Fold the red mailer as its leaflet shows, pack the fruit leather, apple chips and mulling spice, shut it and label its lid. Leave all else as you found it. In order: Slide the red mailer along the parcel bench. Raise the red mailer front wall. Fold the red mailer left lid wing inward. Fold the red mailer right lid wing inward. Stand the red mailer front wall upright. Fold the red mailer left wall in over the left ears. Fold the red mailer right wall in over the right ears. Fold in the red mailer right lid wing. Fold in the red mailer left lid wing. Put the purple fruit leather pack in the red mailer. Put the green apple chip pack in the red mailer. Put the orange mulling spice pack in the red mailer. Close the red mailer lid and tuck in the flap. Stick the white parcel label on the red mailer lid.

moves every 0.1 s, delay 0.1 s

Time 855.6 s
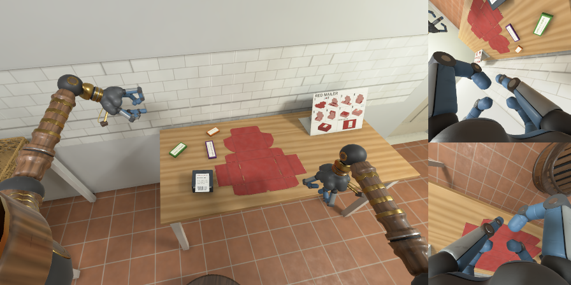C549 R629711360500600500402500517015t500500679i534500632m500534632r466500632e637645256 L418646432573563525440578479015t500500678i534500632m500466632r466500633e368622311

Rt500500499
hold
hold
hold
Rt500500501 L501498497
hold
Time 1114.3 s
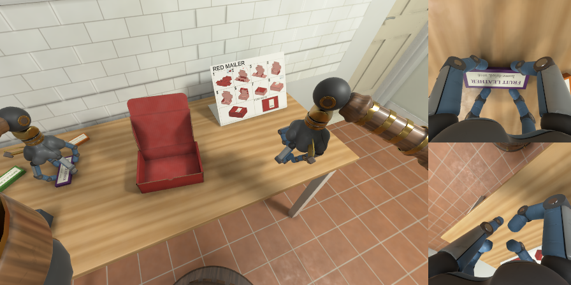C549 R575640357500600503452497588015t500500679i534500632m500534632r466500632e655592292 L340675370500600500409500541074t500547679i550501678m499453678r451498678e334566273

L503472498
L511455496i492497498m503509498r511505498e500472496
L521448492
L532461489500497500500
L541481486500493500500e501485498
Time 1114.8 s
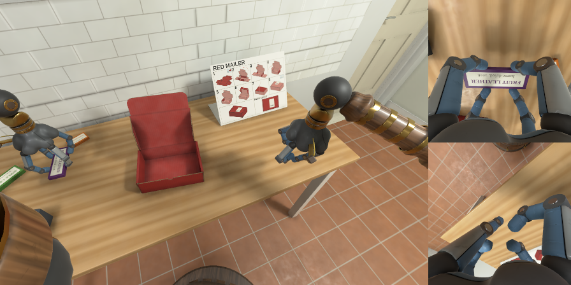C549 R575640357499600503452497588015t500500679i534500632m500534632r466500632e655592292 L346655368499600501408499540074t500547679i549501678m499453678r451498679e334554269

L550492483499488499500e501490501
L558494479499484499500i492496498m503509497r511506497e501493502
L563495477500480499500e502493505
L566495476500477499500e502493509
L566496477499476499500e502497515
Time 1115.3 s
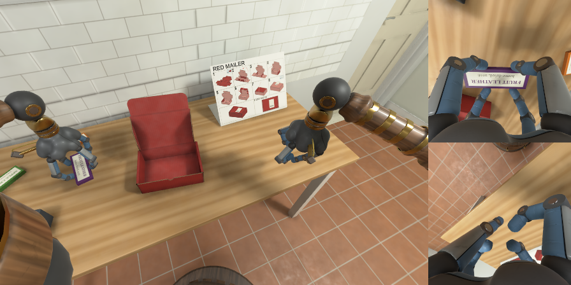C549 R575640357500600503452497588015t500500679i534500632m500534632r466500632e655592292 L376652358499600501401499512074t500547679i549501678m498453678r451499679e334548268

L565496479499475499500e503501522
L564497481499475499500e504504528
L563497483500476499500i492495498r511507497e506506534
L562498486500477499500e509509541
L560498491499478499500e512512548
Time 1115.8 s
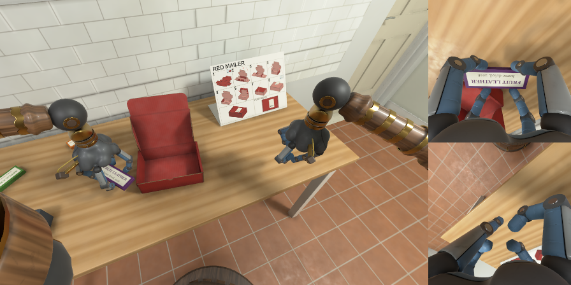C549 R575640357500600503452497588015t500500679i534500632m499534632r466500632e655592292 L411651348499600501406499465074t500547679i549501678m498453678r451499679e336548280

L555499496499481499500m505509498e515513550
L549499502500484499500e518512549
L544499508500486499500e522513548
L542499514500486499500e524513547
L543500526500483499500e530512551
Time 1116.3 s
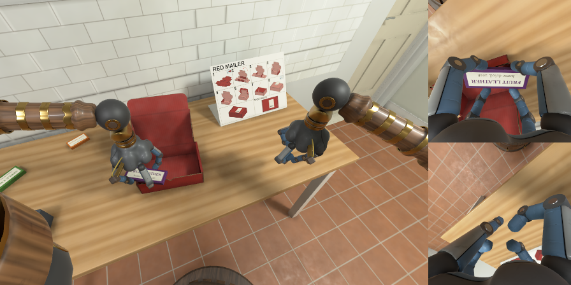C549 R575641357500600503452497588015t500500679i534500632m500534632r466500632e655592292 L437651348499600501421500438074t500547679i549501678m498453679r451499679e345554306

L547501547500477499500e541513559
L540502549500479500500
L521501526500489500500
L504499505
L498498498
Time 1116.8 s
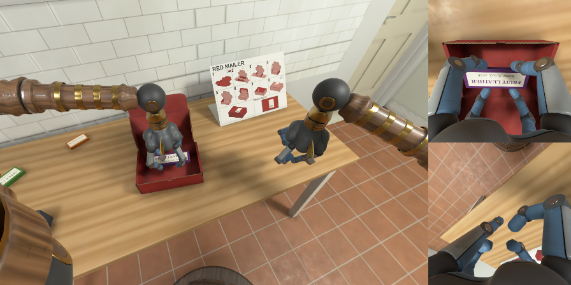C549 R574641356499600503452497588015t500500679i534500632m499534632r466500632e654593290 L457652366499600499446499416074t500547679i549501678m498453679r451499679e361560330

L498499498502501499500
Lm506509497r511508496
hold
L500499500500500500500
L500500499
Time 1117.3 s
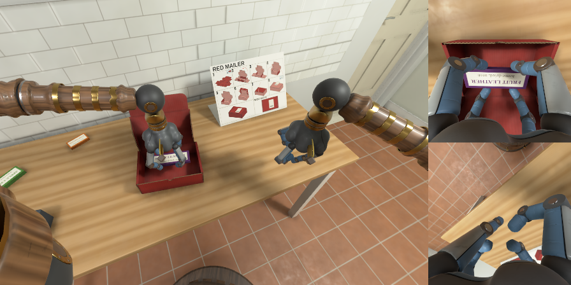C549 R574641357499600503452497588015t500500679i534500632m500534632r466500632e654593291 L456652367500600501445501416074t500547679i549501678m499453678r451499678e361560330

L501508502
L503519506
L503528506
L502533503e508521507
L501533501e506519505
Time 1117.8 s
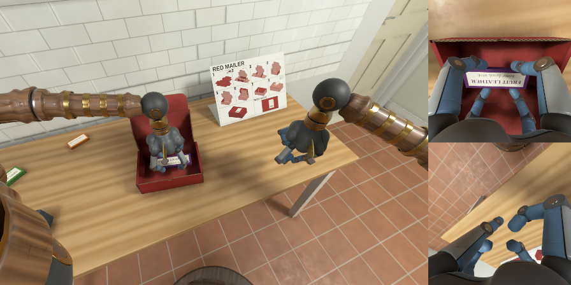C549 R574641357499600503452497588015t500500679i534500632m500534632r466500632e654593291 L457662369500600500445500416074t500547679i549501678m499453678r451499678e363566332

L500529500e506518504
L500520500
L500511499
L500504499
hold
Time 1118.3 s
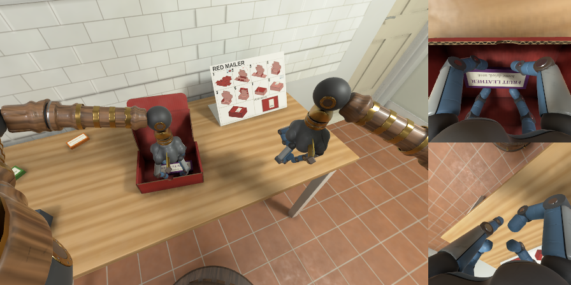C549 R574640357499600503452497588015t500500679i534500632m500534632r466500632e654592291 L457674370500600500445500416074t500547679i549501678m499454678r451499678e364573333

hold
Lt500496499i495497499m504505499r506504499
Lt500499500i499500500m500501500r501500500
Lt500501500i501500500m500499500r499500500
Lt500502500i502499500m500498500r498500500
Lt500502500i502499500m501498500r498501500
Lt500503500i503499500m501497500r497501500
Lt500509500i509499500m501490500r492502500
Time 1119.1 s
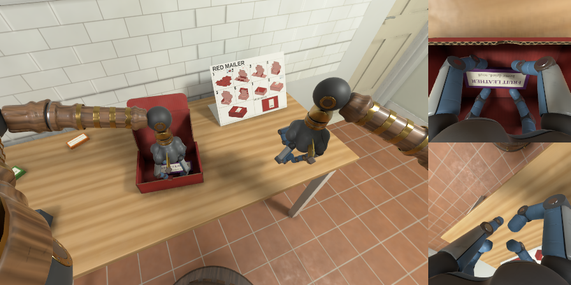C549 R574640357499600503452497588015t500500679i534500632m500534632r466500632e654592291 L458674370500600501445501416077t500549679i551502678m498452679r449498679e364573333

Lt500511500i510498500m502489500r491502500
Lt500510500i507499500r491502500
Lt500504500m502494500r493502500
Lt500499500i502500500m501499500
Lt500497500m500501500
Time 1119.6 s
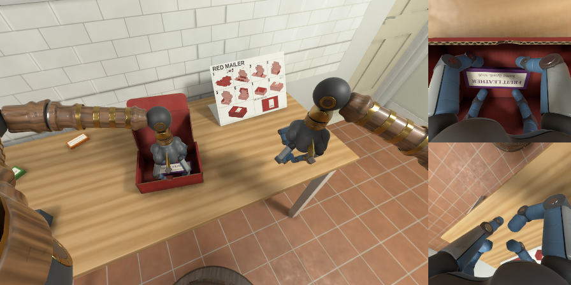C549 R574640357499600503452497588015t500500679i534500632m500534632r466500632e654592291 L458674370500600501445501416100t500561679i560500678m500441679r439500678e364573333

Li501500501
Li498500500r503499500
Li497500500r504499500
L500495499t500507500i505500500m500494500r498499500
L500484499t500510500i510500500m500491500r493499500
L499473498i509500500
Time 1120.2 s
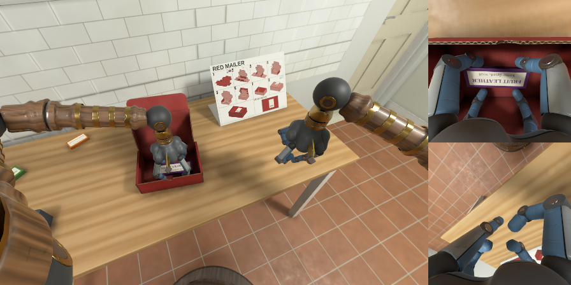C549 R574640357499600503452497588015t500500679i534500632m500534632r466500632e654592291 L458673370500600501445501416099t500559679i560500679m500441679r439500678e364573333

L499467496i505500500e499479500
L498466493i501500500
L497467490
L487472477499498500500
L469480455499493500500e471485463
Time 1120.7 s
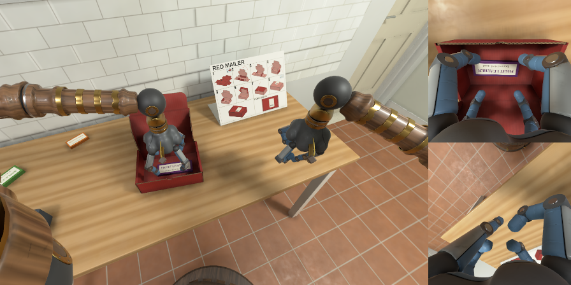C549 R574640357499600503452497588015t500500679i534500632m500534632r466500632e654592291 L457655367500600501445501416115t500568679i568500679m500433679r432500678e361562330

L457488448500489500500e461486447
L455495461500490500500e467492448
L457499477499493500500e472495451
L458500488499494500500e479496455
L457501493499493500500e482494456
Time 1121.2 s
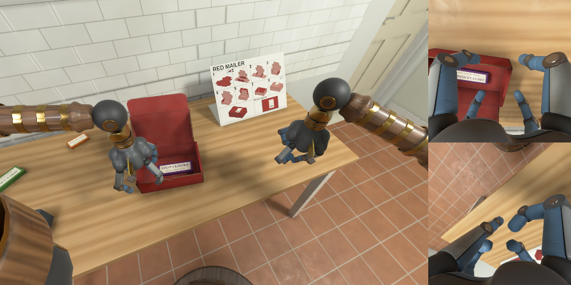C549 R575640357499600503452497588015t500500679i534500632m499534632r466500632e655592292 L434650347500600501459501409116t500568679i568500679m500433679r432500678e344556304

L454500496499492501500
L451499498500492501500
L449499499500492500500
L447499501500492500500e492493459
L446500503500492501500
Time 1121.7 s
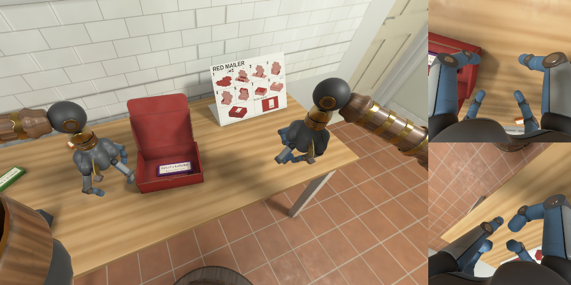C549 R575641357499600503452497588015t500500679i534500632m500534632r466500632e655593292 L407651346501600500473501404116t500568679i568500679m500433679r432500678e335554277

L445500504500492501500
L443499505500491501500e497498471
L442499506500491501500e498497476
L441499506500491501500e499499481
L440500507500491501500e499502485
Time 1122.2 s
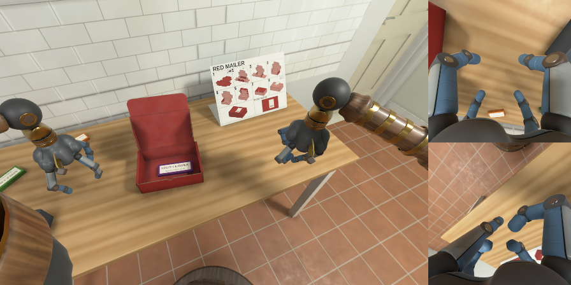C549 R575640357499600503452497588015t500500679i534500632m500534632r466500632e655592292 L378651349501600500488500401116t500568679i568500679m500433679r432500678e333552259

L439500507501490501500e500502490
L437499507501490501500e500503494
L436499507500490501500e500504500
L435499508500490501500e499507503
L434499508501490501500e499508508
